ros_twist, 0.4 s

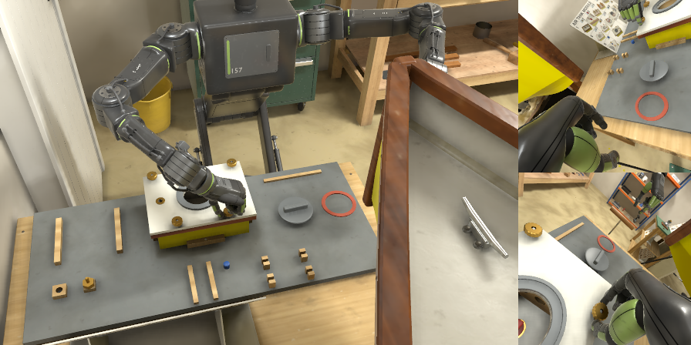R 542 -165 131, 0 0 -100, -6 100 0, 13, tips 15 25 124, 15 64 125, 6 43 74, -10 40 66, -22 39 60. L 497 296 190, 1 0 -100, -68 73 -1, 22, tips 15 -21 124, 15 -73 125, 7 -43 74, -10 -40 66, -21 -39 60. Base. Camera 1373 -308 1095, -69 18 -70, 25 97 1

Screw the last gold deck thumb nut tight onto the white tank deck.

right_twist: {linear: {x: -0.001, y: -0.004, z: 0.000}, angular: {x: 0.00, y: 0.00, z: -1.62}}
right_gripper: {position: 0.000}
right_thumb: {thumb_x: 0.002, thumb_y: 0.028, thumb_z: -0.007}
right_index: {index_x: 0.005, index_y: -0.024, index_z: -0.010}
right_middle: {middle_x: 0.000, middle_y: 0.000, middle_z: -0.012}
right_ring: {ring_x: 0.000, ring_y: 0.001, ring_z: -0.009}
right_little: {little_x: 0.002, little_y: 0.001, little_z: -0.008}
left_twist: {linear: {x: -0.001, y: -0.001, z: 0.001}, angular: {x: 0.00, y: 0.00, z: 0.00}}
left_gripper: {position: 0.022}
left_thumb: {thumb_x: 0.000, thumb_y: 0.000, thumb_z: 0.000}
left_index: {index_x: 0.000, index_y: 0.000, index_z: 0.000}
left_middle: {middle_x: 0.000, middle_y: 0.000, middle_z: 0.000}
left_ring: {ring_x: 0.000, ring_y: 0.000, ring_z: 0.000}
left_little: {little_x: 0.000, little_y: 0.000, little_z: 0.000}
cmd_vel: {linear: {x: 0.000, y: 0.000}, angular: {z: 0.000}}
